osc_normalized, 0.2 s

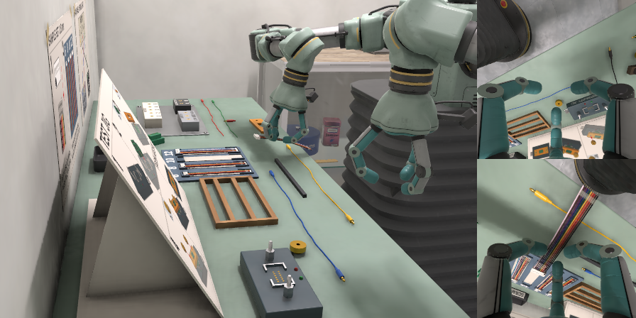R 402 -104 45, 20 -5 -98, -1 100 -5, 26, tips 0 -24 133, 16 11 131, -16 11 132. L 367 408 140, 0 0 -100, -6 100 0, 49, tips 0 32 133, 28 -16 133, -28 -17 134. Base. Camera 767 1077 446, -21 -92 -35, -98 21 3

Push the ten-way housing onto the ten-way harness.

[0.032, -0.050, -0.111, 0.003, 0.106, -0.008, 0.84, 0.000, 0.000, 0.000, 0.000, 0.000, 0.000, 0.000, 0.000, 0.000, 0.000, 0.000, 0.000, 0.000, 0.000, 0.000, 0.31, 0.000, 0.000, 0.000, 0.000, 0.000, 0.000, 0.000, 0.000, 0.000, 0.000, 0.000, 0.000]
